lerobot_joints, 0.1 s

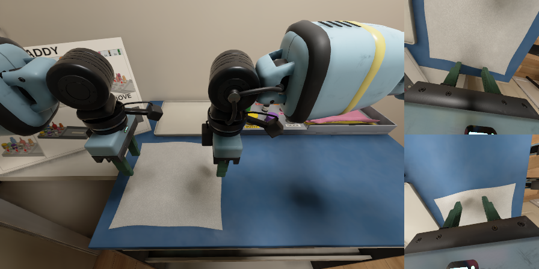R joints 142 21 -101 109 -74 81 -5, 437 -44 74, 1 0 -100, -100 0 -1, 47. L joints 134 44 -92 119 101 -91 -14, 439 171 76, 0 0 -100, -100 -1 0, 47. Torso joints 335. Base. Head 0 45. Camera 219 0 388, 71 0 -71, 0 -100 0
{"right_j1.pos": 141.9, "right_j2.pos": 21.4, "right_j3.pos": -100.7, "right_j4.pos": 109.3, "right_j5.pos": -73.9, "right_j6.pos": 80.9, "right_j7.pos": -5.0, "right_grip.pos": 43, "left_j1.pos": 134.2, "left_j2.pos": 43.9, "left_j3.pos": -92.0, "left_j4.pos": 119.0, "left_j5.pos": 100.8, "left_j6.pos": -91.1, "left_j7.pos": -14.3, "left_grip.pos": 43, "t1.pos": 334.9, "forward.pos": 0.0, "left.pos": 0.0, "turn_left.pos": 0.0, "pan.pos": -0.1, "tilt.pos": 45.0}

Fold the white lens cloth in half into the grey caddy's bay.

{"right_j1.pos": 140.2, "right_j2.pos": 21.0, "right_j3.pos": -101.8, "right_j4.pos": 109.9, "right_j5.pos": -75.9, "right_j6.pos": 79.5, "right_j7.pos": -4.1, "right_grip.pos": 43, "left_j1.pos": 132.2, "left_j2.pos": 44.7, "left_j3.pos": -93.0, "left_j4.pos": 119.8, "left_j5.pos": 98.4, "left_j6.pos": -89.9, "left_j7.pos": -15.0, "left_grip.pos": 43, "t1.pos": 334.9, "forward.pos": 0.0, "left.pos": 0.0, "turn_left.pos": 0.0, "pan.pos": -0.1, "tilt.pos": 45.0}
